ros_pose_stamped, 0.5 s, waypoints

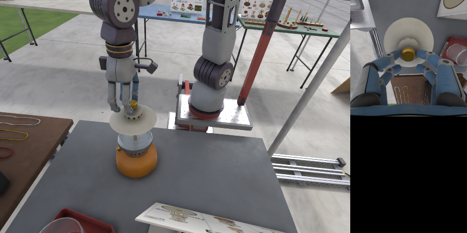R 612 -287 277, 0 0 -100, 100 -2 0, 34, tips 19 -25 146, 18 25 146, -18 25 146, -18 -25 147. Base. Camera 1047 -144 623, -75 0 -66, -6 99 8
pose: {position: {x: 0.6117, y: -0.2872, z: 0.2765}, orientation: {x: -0.716, y: -0.698, z: 0.000, w: 0.002}}
gripper: {position: 0.0343}
thumb: {thumb_x: 0.0185, thumb_y: -0.0250, thumb_z: 0.1462}
index: {index_x: 0.0184, index_y: 0.0253, index_z: 0.1464}
middle: {middle_x: -0.0184, middle_y: 0.0250, middle_z: 0.1464}
ring: {ring_x: -0.0184, ring_y: -0.0253, ring_z: 0.1466}
base: {forward: 0.0000, left: 0.0000, turn_left: 0.000}

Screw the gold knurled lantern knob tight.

pose: {position: {x: 0.6284, y: -0.2764, z: 0.2764}, orientation: {x: -0.214, y: -0.977, z: 0.000, w: 0.002}}
gripper: {position: 0.0347}
thumb: {thumb_x: 0.0186, thumb_y: -0.0250, thumb_z: 0.1462}
index: {index_x: 0.0184, index_y: 0.0251, index_z: 0.1464}
middle: {middle_x: -0.0184, middle_y: 0.0247, middle_z: 0.1468}
ring: {ring_x: -0.0184, ring_y: -0.0255, ring_z: 0.1467}
base: {forward: 0.0000, left: -0.0001, turn_left: 0.000}
